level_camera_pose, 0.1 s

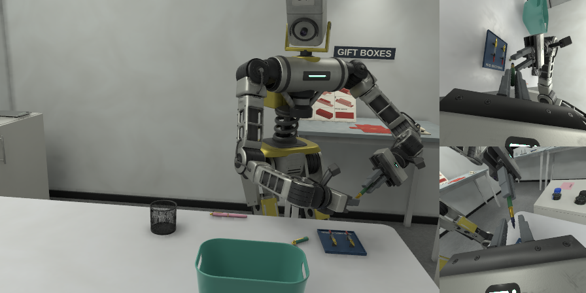R 392 412 1044, 82 26 51, 53 0 -85, 24. L 454 384 1082, -73 50 -46, -61 -78 13, 10. Base. Camera 528, 1 25 97, 100 -3 0
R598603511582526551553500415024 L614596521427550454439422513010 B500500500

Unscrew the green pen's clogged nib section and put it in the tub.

R600603512582526551553500415024 L614596520427550454439422513000
